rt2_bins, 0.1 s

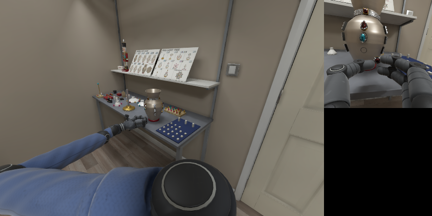R 489 -907 818, -58 -81 7, -81 59 2, 8, tips 0 -19 159, 15 14 161, -15 9 159. Base. Head -72 22. Camera 85 -92 1285, 28 -88 -38, -95 -31 0

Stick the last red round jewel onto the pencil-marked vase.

0 134 120 127 119 132 127 255 128 128 128 128 128 128 128 128 128 128 128 128 128 128
